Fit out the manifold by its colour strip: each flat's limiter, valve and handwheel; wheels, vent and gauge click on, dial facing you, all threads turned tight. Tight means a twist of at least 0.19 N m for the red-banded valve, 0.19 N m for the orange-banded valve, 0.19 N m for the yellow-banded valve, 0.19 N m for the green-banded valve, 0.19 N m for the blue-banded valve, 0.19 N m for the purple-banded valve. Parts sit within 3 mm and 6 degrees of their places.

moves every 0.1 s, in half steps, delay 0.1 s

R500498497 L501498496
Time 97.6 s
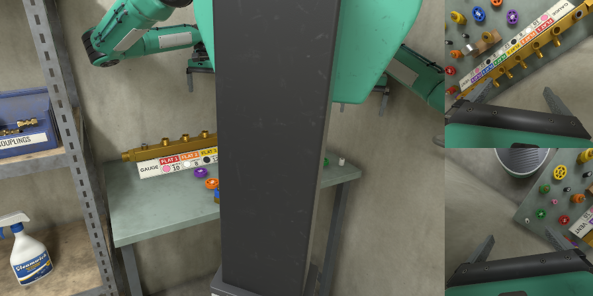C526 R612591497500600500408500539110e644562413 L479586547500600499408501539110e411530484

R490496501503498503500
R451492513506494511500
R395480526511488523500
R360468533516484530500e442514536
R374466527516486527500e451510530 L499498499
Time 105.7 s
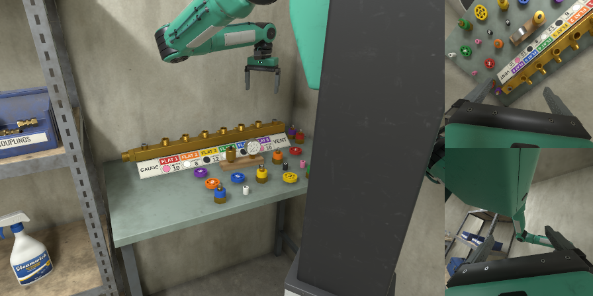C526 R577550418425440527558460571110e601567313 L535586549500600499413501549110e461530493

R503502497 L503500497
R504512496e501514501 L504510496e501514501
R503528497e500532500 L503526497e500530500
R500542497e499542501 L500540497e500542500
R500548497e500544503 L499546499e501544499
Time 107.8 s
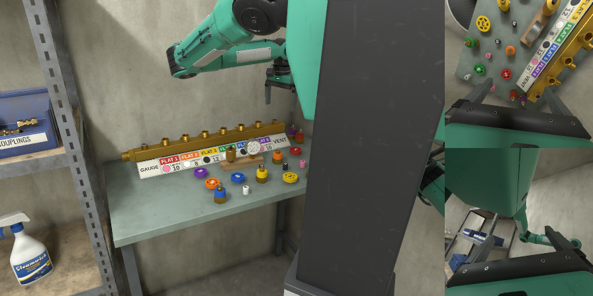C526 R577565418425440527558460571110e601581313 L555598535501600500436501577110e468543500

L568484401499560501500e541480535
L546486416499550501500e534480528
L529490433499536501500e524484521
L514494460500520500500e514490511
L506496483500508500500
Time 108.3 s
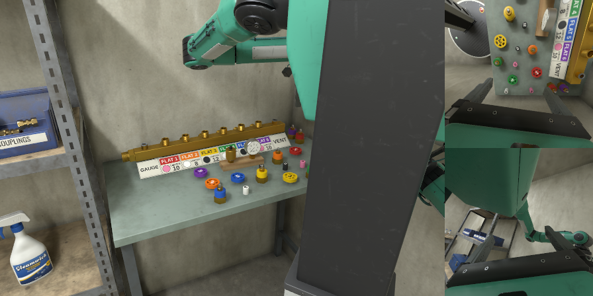C526 R577565418425440527558460571110e601582313 L571595511500600500480500598110e478538508

hold
hold
hold
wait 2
L501498496
hold
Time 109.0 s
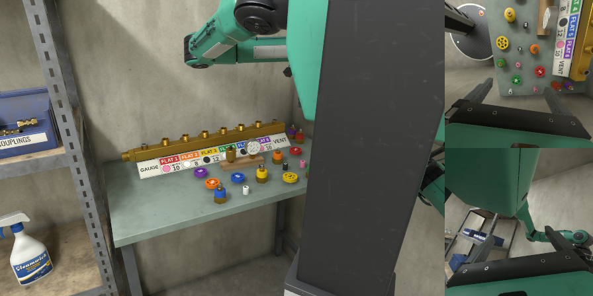C526 R577565418425440527558460571110e601581313 L572595510500600500484500599110e479538509

hold
L501496496
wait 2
L503516497500492500460
L503534497501484501460
L501552496501476501460
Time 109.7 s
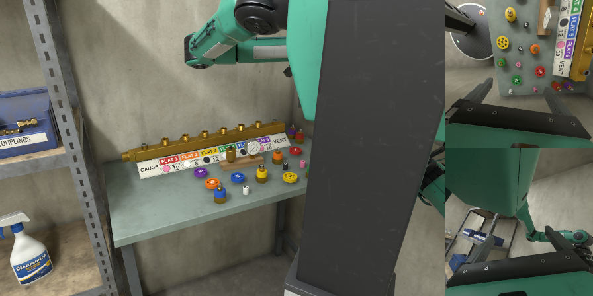C526 R577565418425440527558460571110e601581313 L572596509500600500481500598104e479539508

L500562497501470499460
L499568496501468499500
L500568497500468500500
L501570496500468500500
L501570496500466500500
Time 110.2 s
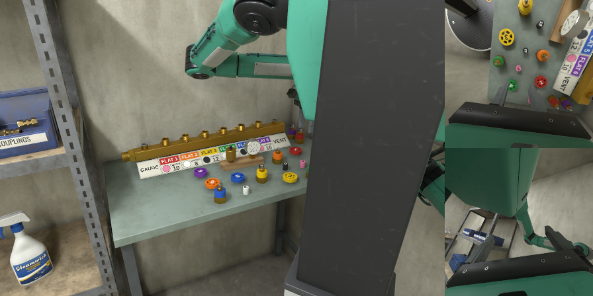C526 R577565418425440527558460571110e601581313 L572611509500600500459500591042e480547505

L501570496501466499500
L501570496501468499500e510530484
L500566497500470500500e511526486
L501558499500472500500e511526486
L501546499501476499500
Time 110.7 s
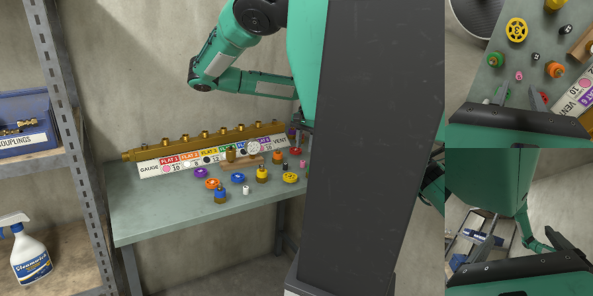C526 R577565418425440527558460571110e601581313 L572632509500600500431500572042e482555500

L500534497503482500500
L500516497
L500504497500498500500
hold
hold
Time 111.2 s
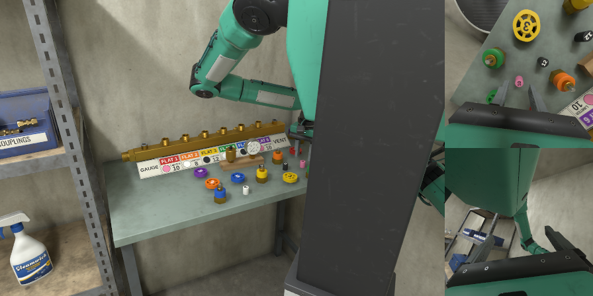C526 R577565418425440527558460571110e601581313 L572640509500600500422500562042e483559498

L500512497
L500526497
L500524497
L500516500
hold
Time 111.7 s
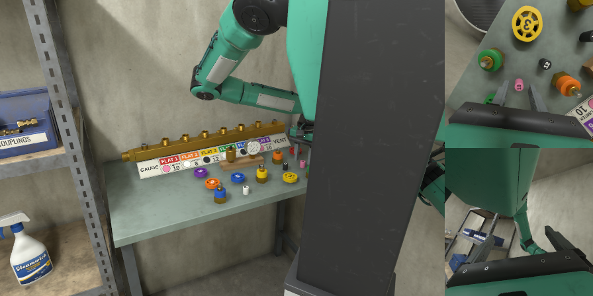C526 R577565418425440527558460571110e601581313 L572644509500600500422500562042e484561497

hold
hold
L501498499e503490511
Le509472528
Le513462535
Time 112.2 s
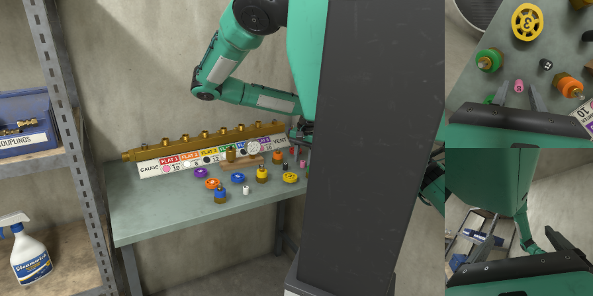C526 R577565418425440527558460571110e601582313 L572646509500600500422500563042e485561497

Le514458537
L500498497e517458537
Le519456535
Le521458532
Le518464527
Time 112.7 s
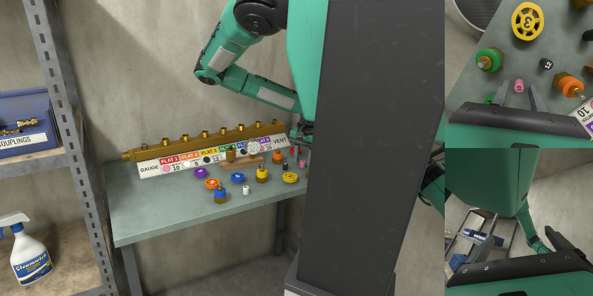C526 R577565418425440527558460571110e601582313 L572646509500600500422500562042e489549507

hold
hold
hold
L500498497500500500473
hold
hold
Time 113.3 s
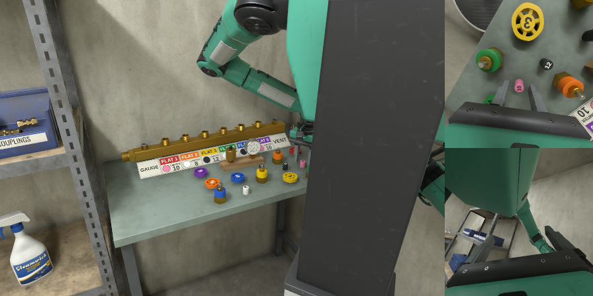C526 R577565418425440527558460571110e601582313 L572646509500600500422500563042e491545510

hold
L501490499
L500474497
L494454497500498500496
L482436499500494500500
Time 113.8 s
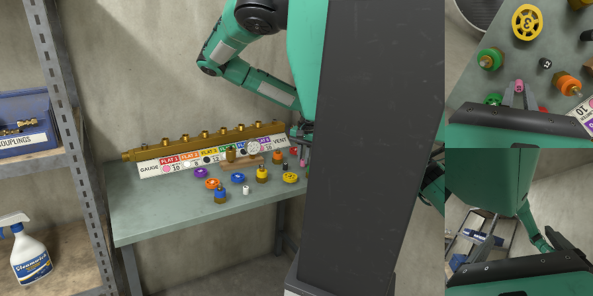C526 R577565418425440527558460571110e601582313 L572643509500600500422500562019e490544510

L462426502500492500500e451454502
L441426503500490500500e434448493
L422434505500490500500e419446482
L411444505499490501500e416446473
L407452506499490501500
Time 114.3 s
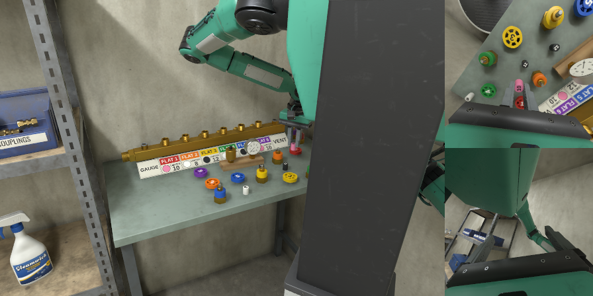C526 R577565418425440527558460571110e601582313 L559625510500600501417500556019e474532509

L405458507500488500500
L404464506500488500500
L401468506500490500500
L400472507501490501500
L400474507501490501500
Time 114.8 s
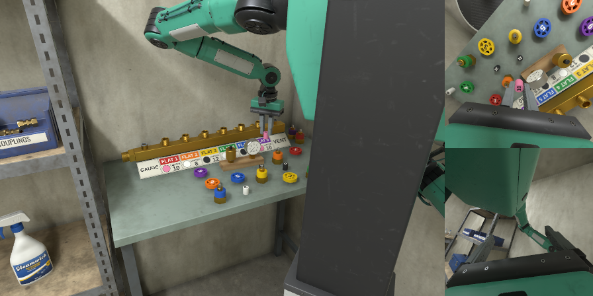C526 R577565418425440527558460571110e601581313 L533615513500600500412500548019e451518496

L398476506499488501500
L398478506500488500500
L398482506500490500500
L397484507500490500500
L398486509501490501500
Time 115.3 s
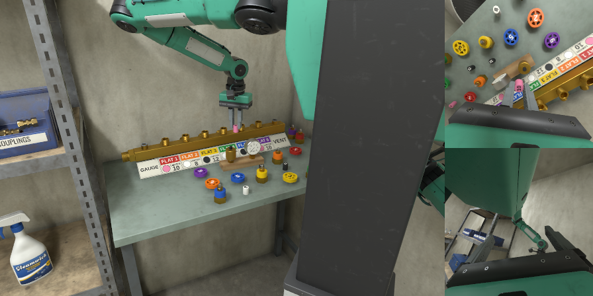C526 R577565418425440527558460571110e601582313 L505609515500600500408500539019e435504479

L397488507501490501500
L397490507499488501500e473468445
L397492507499488501500
L400496507500490500500
L395500506501490501500
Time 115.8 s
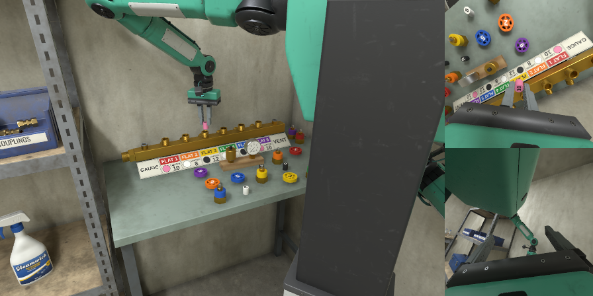C526 R577565418425440527558460571110e601582313 L477607518500600500404500529019e428495464

L397502507501490501500
L398506509500490500500
L405514507500490500500e496496487
L421520506501490501500e497506494
L439524504501492501500
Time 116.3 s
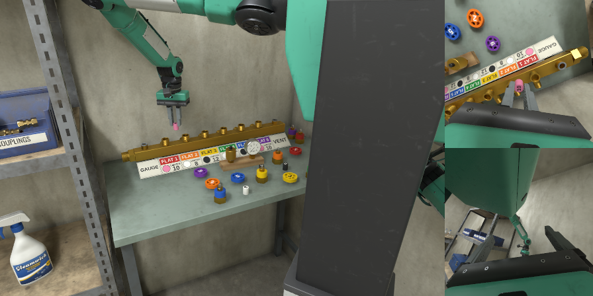C526 R577565418425440527558460571110e601582313 L452608521500600500402500520019e425490457

L462526502
L480522500500498500500
L494510500500498500500
hold
hold
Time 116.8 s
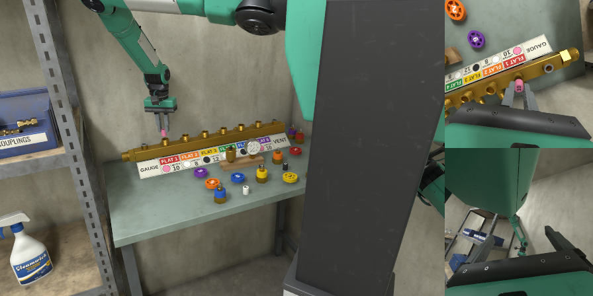C526 R577565418425440527558460571110e601582313 L440615522500600500401500515019e426492459

hold
hold
hold
L503498500
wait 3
L503510500
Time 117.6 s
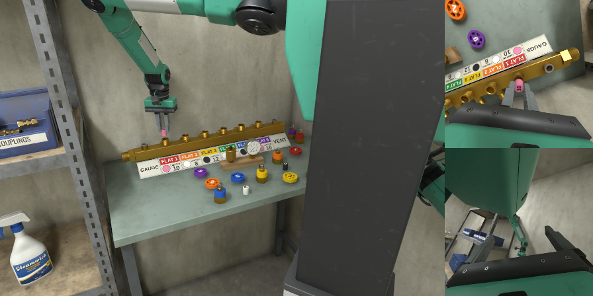C526 R577565418425440527558460571110e601582313 L440615522500600500401500515019e426492460

L503520503
L501524501
L500522500499500501500
L503520497
L501518499500500500500
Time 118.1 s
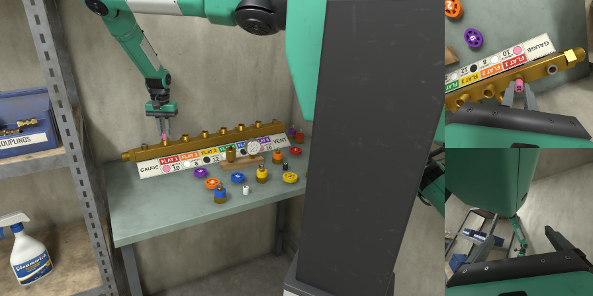C526 R577565418425440527558460571110e601582313 L440620523500600499401500515019e427494463

L501508499
hold
hold
hold
L501498499
hold
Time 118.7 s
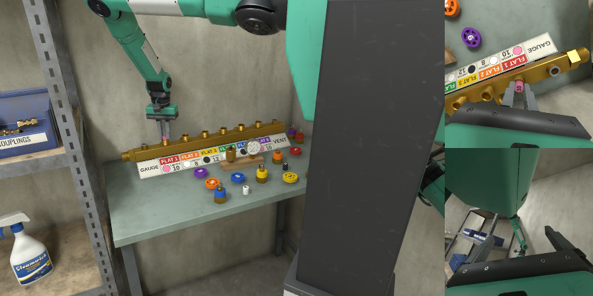C526 R577565418425440527558460571110e601582313 L440622523500600500401500515019e428495465

hold
hold
L501498499501500501535
hold
L501498499500500500500
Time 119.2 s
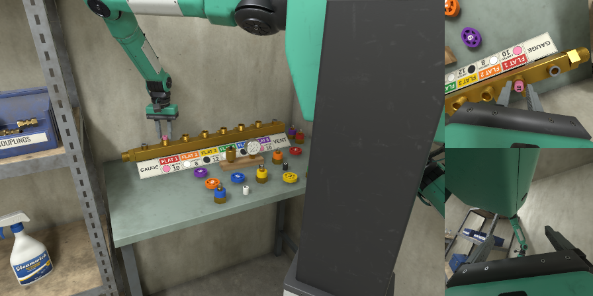C526 R577565418425440527558460571110e601582313 L440622523500600500401500515031e428495465

hold
L501490499501500499500
L504474499504500499500
L517458503507500499500
L547452510508502500500
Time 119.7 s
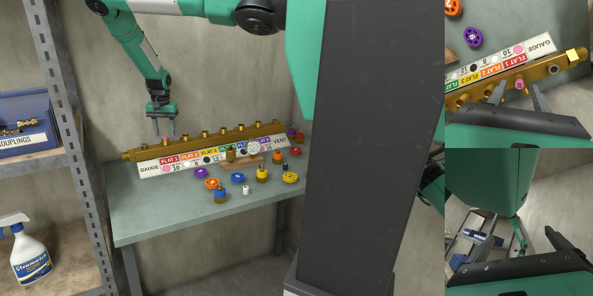C526 R577565418425440527558460571110e601582313 L440619523500600502401500515054e427494463

L575456521510504499500
L595466527510504499500
L605476531508504497500
L606484532507504499500
L606488532508504500500
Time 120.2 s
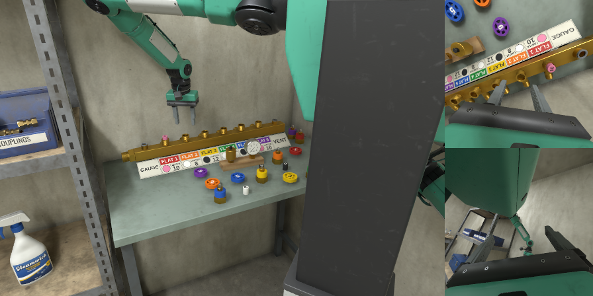C526 R577565418425440527558460571110e601582313 L463610530502600510402500518054e427493462

L608490531510504499500
L609492529510504496500
L609496529508506497500
L608498531508506497500
L608498531508504497500
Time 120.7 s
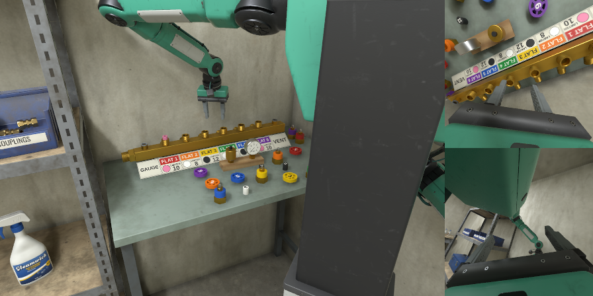C526 R577565418425440527558460571110e601582313 L492608538504598518403500523054e432501474

L606500529510504499500
L608502528510504499500
L609504529508504497500e555538563
L605506531508504497500e560534562
L608506531508504497500e562534559
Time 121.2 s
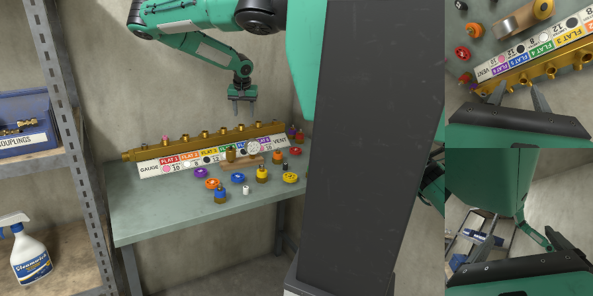C526 R577565418425440527558460571110e601582313 L518609546507597524403500526054e444512490

L605510528504504499500
L605510528503504500500
L605514528501504499500
L606518529500506500500
L605520528e589532546
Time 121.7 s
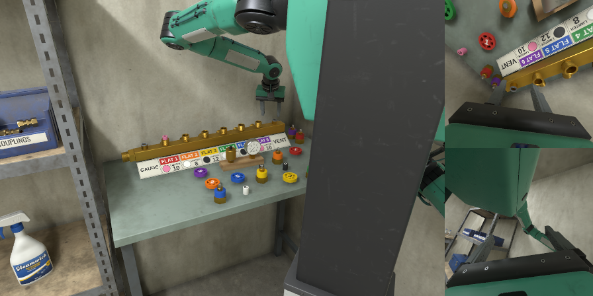C526 R577565418425440527558460571110e601581313 L549614555509596527405500530054e464522505

L603524527501504499500e592530541
L601530527501504499500
L592536524500504500500
L575542518500504500500
L557544514
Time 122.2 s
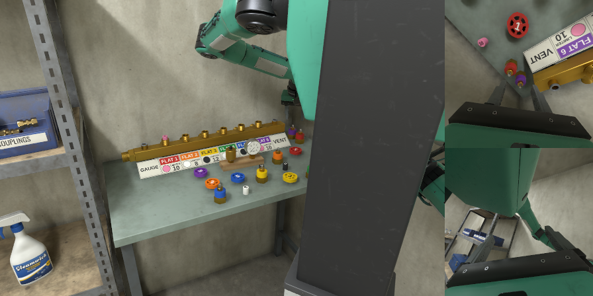C526 R577565418425440527558460571110e601581313 L576622563510596527406500534054e489531515

L533540507503502500500
L514530503503502500500
hold
hold
L500498497500500500500
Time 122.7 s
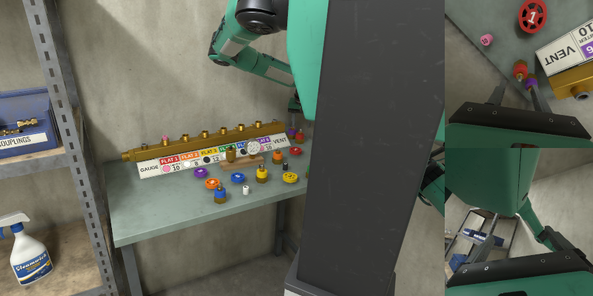C526 R577565418425440527558460571110e601581313 L582630565511596527406500535054e499538516

hold
L501510496500494500500
L497536494500482500500e520518497
L497558494500470500500e533532493
L499562496500466500500e538538490
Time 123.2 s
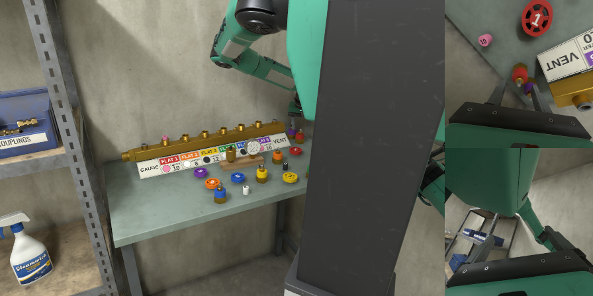C526 R577565418425440527558460571110e601581313 L582636565508596528404500527054e501539516

L501554496500470500500
L501538496
L500524497
L499508499
L500500497
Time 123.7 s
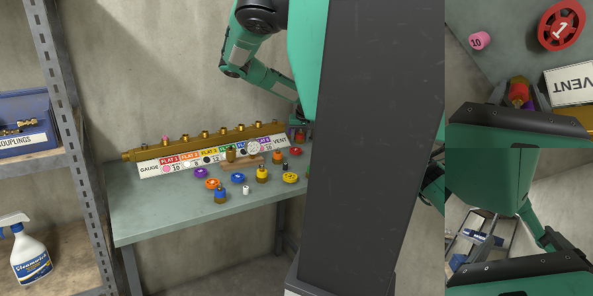C526 R577565418425440527558460571110e601581313 L582648564503596528401500510054e508547513

hold
L500498497501498501500
hold
L500498497500500500500
hold
hold
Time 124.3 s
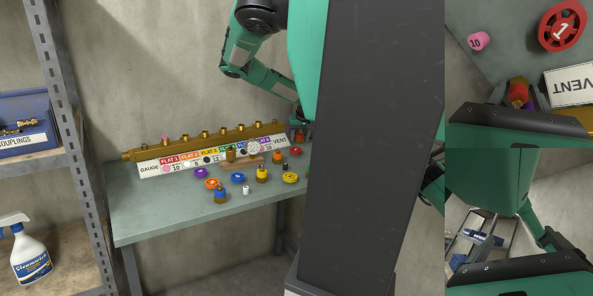C526 R577565418425440527558460571110e601581313 L582648564503596529400500510054e508547513

hold
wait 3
Le503492506
Le511476514
Le517464520
L503496497e523462520
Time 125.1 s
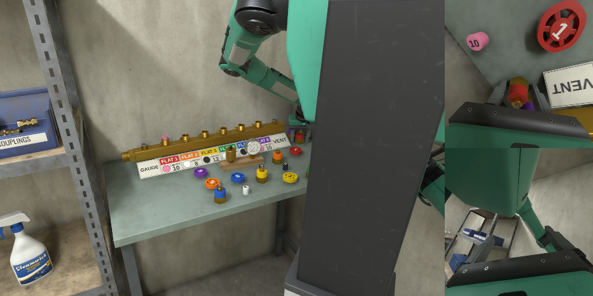C526 R577565418425440527558460571110e601582313 L581648564503596529400500510054e509545514

Le524460518
Le527460518
Le528460517
Le533460515
Le528466511
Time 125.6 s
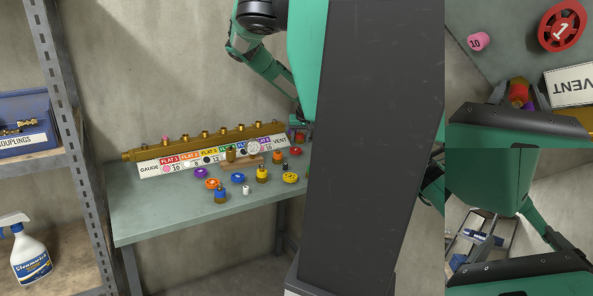C526 R577565418425440527558460571110e601582313 L581648564503596529400500510054e515534519

hold
hold
hold
L500498497500500500475
L500498497
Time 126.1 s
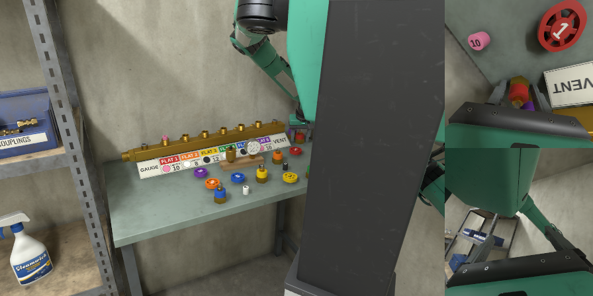C526 R577565418425440527558460571110e601582313 L581648564503596529400500510054e519530521

hold
hold
hold
L500484497
L500464497500498500500e493474507
L494436497500494500500e480454511
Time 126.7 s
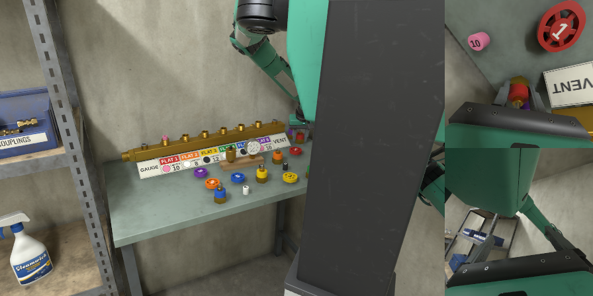C526 R577565418425440527558460571110e601582313 L581647564503596529400500510038e518530521

L484416493500488500500e463444511
L467406487500484500500e446440509
L450406482500482500500e432440503
L432418478500482500500e422448496
L421428475500482500500e415452489
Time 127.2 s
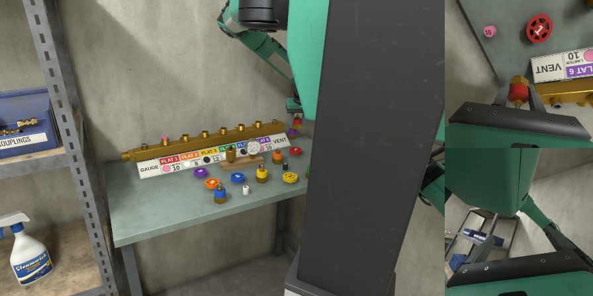C526 R577565418425440527558460571110e601581313 L575627562500596529400500499038e506515523

L411440471500480500500e411458482
L407450469500480500500e404474472
L402460468500482500500e394496459
L399466468500482500500
L395474466499480501500
